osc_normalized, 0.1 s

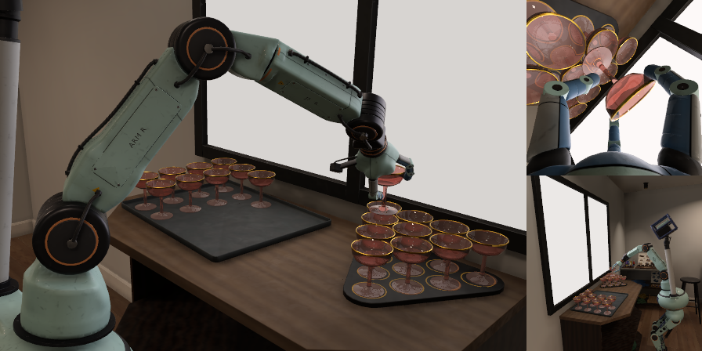R 642 -168 228, 67 22 -71, 68 21 71, 80, tips 0 -32 147, 48 27 148, -48 28 148. Base. Camera -383 -818 581, 67 69 -28, 72 -70 2

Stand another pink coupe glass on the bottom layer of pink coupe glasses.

[0.035, -0.142, 0.007, 0.000, -0.002, -0.051, 0.09, 0.000, 0.000, 0.000, 0.000, 0.000, 0.000, 0.000, 0.000, 0.000, 0.000, 0.000, 0.000]
